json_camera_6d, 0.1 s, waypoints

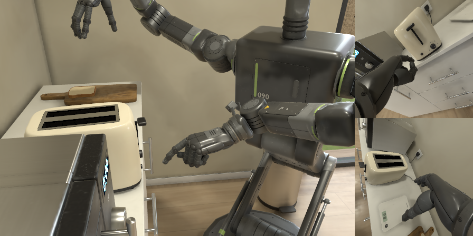R -233 -260 886, 1 89 45, -62 36 -70, 96, tips 15 -12 123, 21 106 124, 4 106 125, -13 107 122, -28 104 102. L 30 132 777, -36 86 35, 91 23 35, 0, tips 33 -78 95, 29 -110 121, 5 -40 64, -10 -37 58, -22 -37 54. Camera 518, -1 -89 -46
{"right": {"position": [-0.233, -0.260, 0.886], "rotation": [0.784, 0.275, -0.557, -0.621, 0.362, -0.696], "gripper": 0.096, "thumb": [0.015, -0.012, 0.123], "index": [0.021, 0.106, 0.124], "middle": [0.004, 0.106, 0.125], "ring": [-0.013, 0.107, 0.122], "little": [-0.028, 0.104, 0.102]}, "left": {"position": [0.030, 0.132, 0.777], "rotation": [-0.222, -0.445, 0.867, 0.907, 0.233, 0.352], "gripper": 0.000, "thumb": [0.033, -0.078, 0.095], "index": [0.029, -0.110, 0.121], "middle": [0.005, -0.040, 0.064], "ring": [-0.010, -0.037, 0.058], "little": [-0.022, -0.037, 0.054]}}

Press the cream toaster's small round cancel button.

{"right": {"position": [-0.234, -0.260, 0.886], "rotation": [0.784, 0.276, -0.556, -0.621, 0.362, -0.695], "gripper": 0.096, "thumb": [0.015, -0.012, 0.123], "index": [0.021, 0.106, 0.124], "middle": [0.004, 0.106, 0.125], "ring": [-0.013, 0.107, 0.122], "little": [-0.028, 0.104, 0.102]}, "left": {"position": [0.049, 0.120, 0.729], "rotation": [-0.221, -0.445, 0.868, 0.908, 0.231, 0.349], "gripper": 0.000, "thumb": [0.033, -0.079, 0.094], "index": [0.029, -0.111, 0.121], "middle": [0.005, -0.041, 0.064], "ring": [-0.010, -0.037, 0.058], "little": [-0.022, -0.037, 0.056]}}
